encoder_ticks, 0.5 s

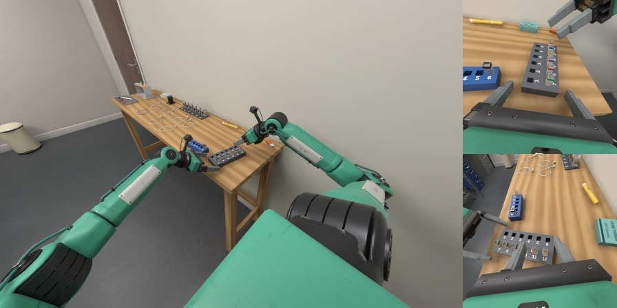R joints -26 62 42 120 -109 64 2, 506 -549 92, 75 10 -66, 14 -99 0, 58. L joints 69 -17 -77 53 104 -46 130, 554 -396 26, -16 -84 -52, -98 19 1, 110. Torso joints 521. Camera 112 -67 504, 53 -57 -62, -73 -68 0
1753,2749,2523,3411,805,2771,2071,58,2837,1855,1167,2650,3228,1519,3531,110,521

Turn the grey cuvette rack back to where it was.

1789,2824,2479,3296,1050,2816,1773,84,2868,1949,1186,2775,3222,1492,3595,110,521
